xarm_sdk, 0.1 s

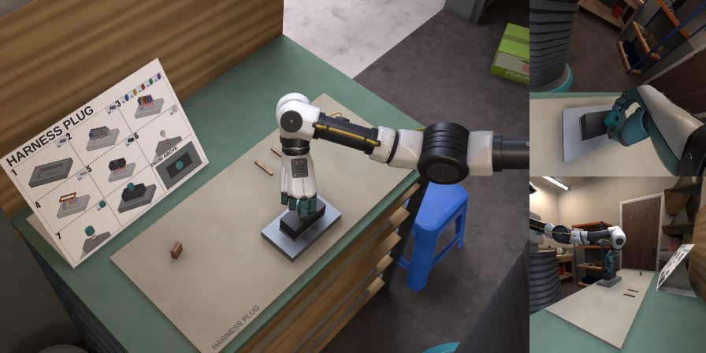R 581 -242 104, 0 -1 -100, -21 98 -1, 32, tips 15 24 125, 24 71 125, 6 71 125, -10 40 66, -21 39 59. Base. Camera 607 535 1247, 5 -59 -80, -100 -9 1
arm.set_servo_cartesian([581.4, -241.9, 103.9, -179.6, -0.1, -167.8])
arm.set_gripper_position(285)
arm.move_thumb(15.4, 23.5, 124.6)
arm.move_index(23.7, 70.8, 125.1)
arm.move_middle(6.5, 70.6, 125.1)
arm.move_ring(-9.8, 40.3, 66.2)
arm.move_little(-21.1, 39.5, 59.3)
base.move(0.0, 0.0, 0.0)

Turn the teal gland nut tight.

arm.set_servo_cartesian([581.1, -241.4, 103.6, -179.7, 0.1, -170.3])
arm.set_gripper_position(223)
arm.move_thumb(15.4, 28.3, 124.6)
arm.move_index(23.7, 66.9, 125.1)
arm.move_middle(6.5, 66.3, 125.0)
arm.move_ring(-9.8, 40.2, 66.0)
arm.move_little(-20.9, 39.5, 59.3)
